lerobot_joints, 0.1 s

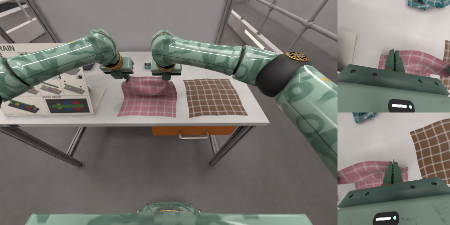R joints 96 6 -89 76 86 -97 101, 628 7 983, 53 -2 -85, -1 -100 2, 2. L joints 92 39 -83 93 85 -89 84, 637 195 983, 53 -1 -85, 0 -100 1, 2. Torso joints 297. Base. Head 0 52. Camera 158 0 1325, 62 0 -79, 0 -100 0
{"right_j1.pos": 95.9, "right_j2.pos": 6.4, "right_j3.pos": -88.6, "right_j4.pos": 75.7, "right_j5.pos": 85.8, "right_j6.pos": -96.6, "right_j7.pos": 101.5, "right_grip.pos": 2, "left_j1.pos": 92.2, "left_j2.pos": 38.5, "left_j3.pos": -83.2, "left_j4.pos": 93.4, "left_j5.pos": 84.8, "left_j6.pos": -88.5, "left_j7.pos": 83.7, "left_grip.pos": 2, "t1.pos": 296.9, "forward.pos": 0.0, "left.pos": 0.0, "turn_left.pos": 0.0, "pan.pos": 0.0, "tilt.pos": 51.9}

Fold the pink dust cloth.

{"right_j1.pos": 95.3, "right_j2.pos": 9.1, "right_j3.pos": -92.0, "right_j4.pos": 85.8, "right_j5.pos": 75.0, "right_j6.pos": -96.2, "right_j7.pos": 110.9, "right_grip.pos": 2, "left_j1.pos": 88.8, "left_j2.pos": 42.6, "left_j3.pos": -83.8, "left_j4.pos": 103.1, "left_j5.pos": 70.0, "left_j6.pos": -84.8, "left_j7.pos": 91.3, "left_grip.pos": 0, "t1.pos": 296.9, "forward.pos": -0.1, "left.pos": 0.0, "turn_left.pos": 0.0, "pan.pos": 0.0, "tilt.pos": 51.9}
